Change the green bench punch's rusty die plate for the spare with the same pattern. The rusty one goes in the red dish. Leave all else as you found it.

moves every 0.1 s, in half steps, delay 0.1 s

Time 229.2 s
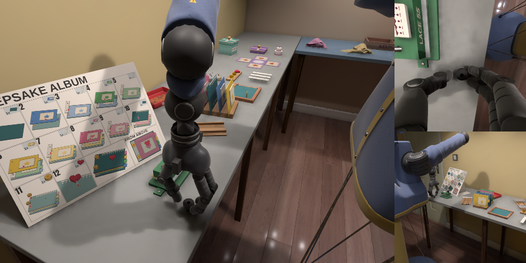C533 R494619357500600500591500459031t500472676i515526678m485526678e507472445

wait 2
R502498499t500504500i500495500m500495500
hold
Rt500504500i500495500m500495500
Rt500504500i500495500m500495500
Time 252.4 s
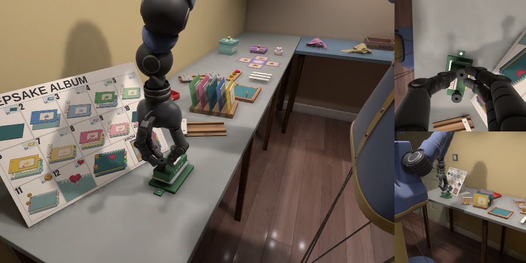C533 R477604380500600500405500530015t500481676i515519677m485518677e523432433

R500498496500556500500t500511496m500491497
R500498496500580500500i500492498
R500498496500596500500i500491497e489532538
R498498496501604502500t500512495m500490497
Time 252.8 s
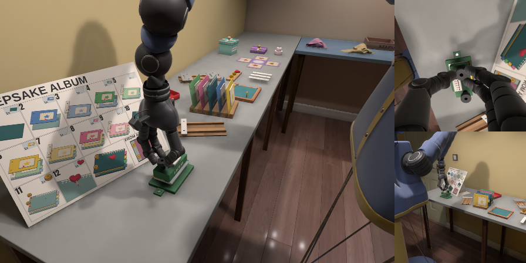C533 R477604379500600500421500561015t500480676i515519677m485518677e522436438

R498500496501604502500
R498500496501604502500e491538537
R498498496500604500500
R499498498502604499500t500510496i500492497m500491497
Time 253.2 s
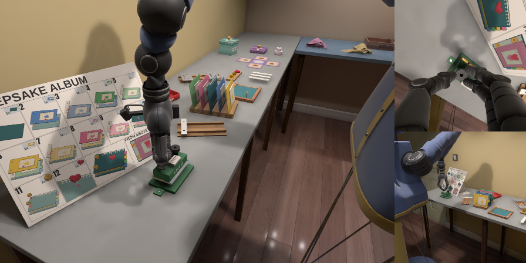C533 R476604379500600500493500600015t500481676i515518677m485518678e520442446

R499500498503604501500e490538533
R499498498503604501500m500492497
R499498498501604502500e494536531
R500500500500604500500
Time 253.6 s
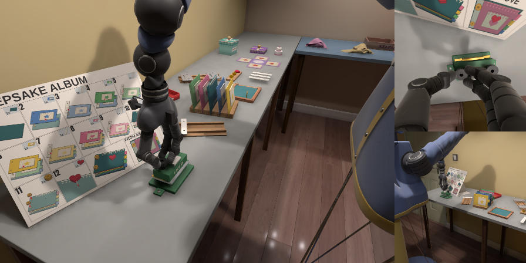C533 R476604379500600500563500577015t500480676i515518677m485517678e519450453

R500498500500604500500e495536528
R500498500502606499500
R500498500503604501500
R502500499503604501500e495536523
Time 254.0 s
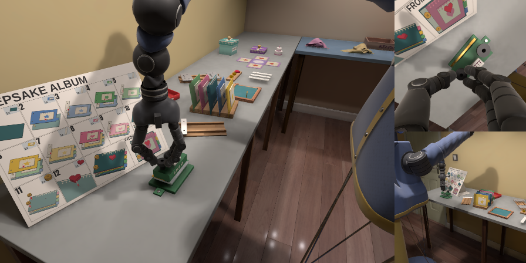C533 R476604380500600500597500522015t500480676i515518677m485517678e518457459

R503498501501604502500
R503498501500606500500
R503498501500604500500e497538524
R504500498502600499500
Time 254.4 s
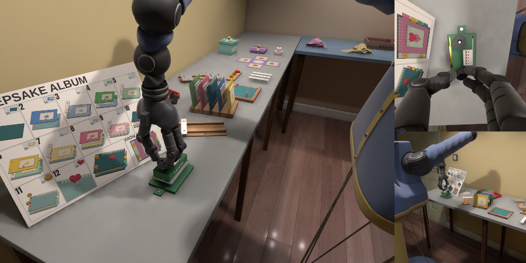C533 R476605380500600499581500441015t500480676i515518677m485517678e517465465

R504498498502600499500e496530514
R504498498502600499500
R505498497500598500500
R505498497501598502500e498534517
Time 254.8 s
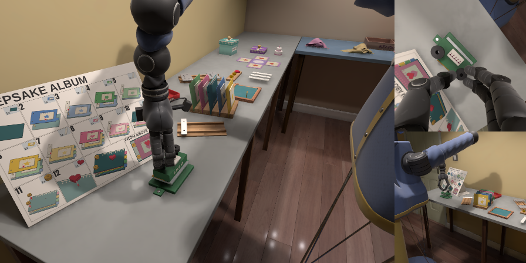C533 R476604380500600500521500402015t500480676i515518677m485517677e517471468

R505498497500600500500
R504498495500600500500e498532513
R504498495500600500500
R503498494502598499500e496526505
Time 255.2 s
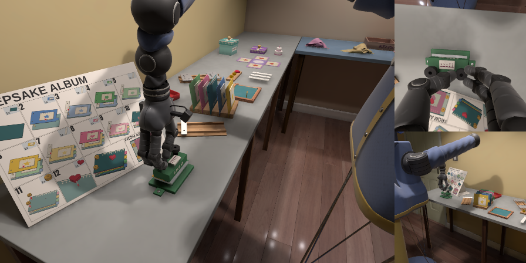C533 R476605381500600500451500413015t500480676i515518677m485517677e517478472

R503498494502600499500
R503498494500598500500t500509497i500494498m500493498e499526510
R503498494500590500500t500503499i500498499m500497499e501492497
R503498494500570500500t500499500i500501500m500501500e501480493
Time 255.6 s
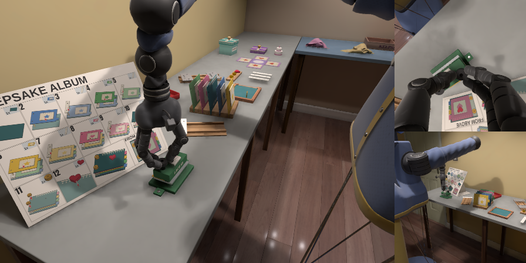C533 R477605380500600500406500465015t500480676i515518677m485517678e516483473

R502496495501520502500t500498500i500502500m500502500
R501496497500466500500t500497500i500503500m500503500
R502496499500426500500t500497500i500503500e502478492
R500496500500408500500i500502500
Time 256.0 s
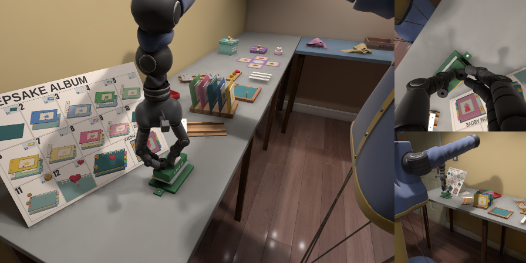C533 R477604380500600500405500468020t500478676i515521677m485520678e516479471

R499494498500402500500m500502500e504470491
R499496498499400498500
R499496498499400498500i500501500m500502500e503472489
R498498501500404500500t500499500m500502500
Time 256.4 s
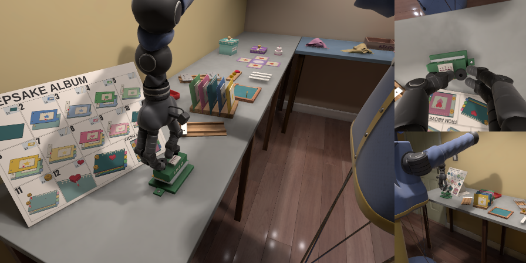C533 R477604380500600500441500419023t500476676i515522677m485522678e517472469

R499498498500406500500i500502500e501492497
R499498498500406500500t500498501i500502501
R499498498500402500500m500501500
R499498498500400500500e502472483
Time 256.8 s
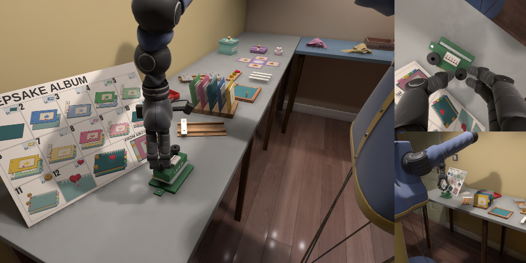C533 R476604381500600500515500401027t500475676i515524678m485524678e517469467

R500498496500400500500
R500498496500400500500e503468480
R500498496500398500500
R500498496500398500500e502470478
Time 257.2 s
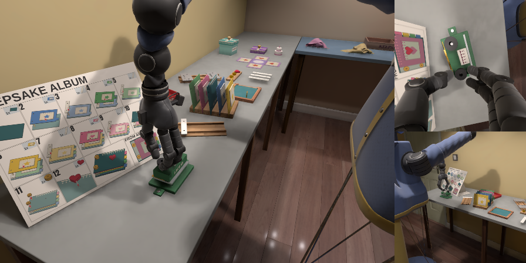C533 R476604380500600500577500436028t500474677i515525678m485524678e518462463

R500496496499396498500
R501498497499398498500e503468476
R500498496500396500500
R502498495500396500500
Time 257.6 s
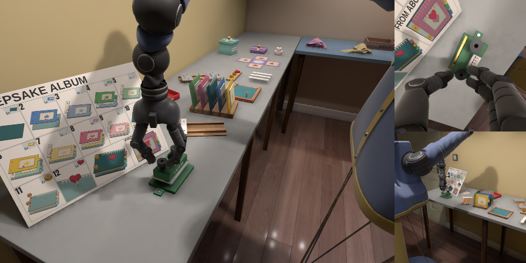C533 R476604380500600500600500506028t500474677i515525678m485524678e518455458

R503498496500394500500e504472475
R503496496498396501500e507468471
R503496496500396500500
R503496496499396498500
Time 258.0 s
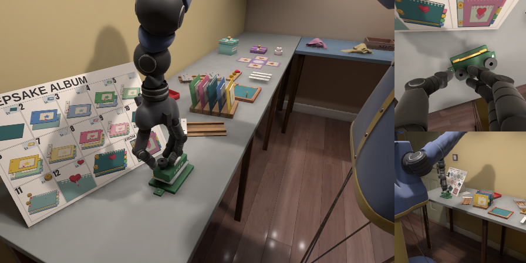C533 R476604379500600500568500573028t500474677i515525678m485524678e519448451

R503498496499396498500e505472468
R504500498500394500500
R504498498500396500500e507468462
R504498498499396498500
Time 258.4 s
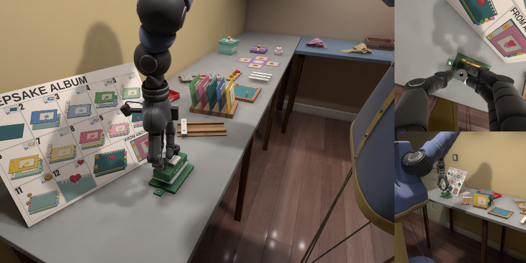C533 R476604379500600500509500600028t500474677i515525678m485524678e520441444

R502496499499394498500
R503500501500394500500e507474462
R503500501500396500500t500502500i500499500
R504500498500406500500t500506500i500495500m500495500e500494488
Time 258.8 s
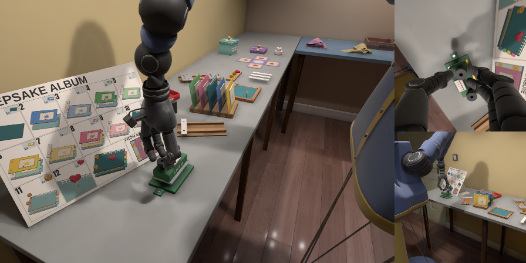C533 R477604379500600500438500578028t500474677i515525678m485524678e522434436

R502500499499420498500e496508509
R502502499499446498500i500495500
R500500500500476500500t500504498i500497499
Rt500509497i500494498m500495498
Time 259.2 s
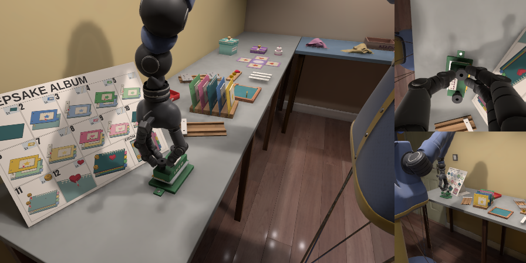C533 R477605380500600500405500531019t500479677i515520678m485520678e522434434

Rt500513495i500491497m500492497
Rt500512496i500492497
R501498497500518500500i500492497
R500498496500544500500t500509496m500494498
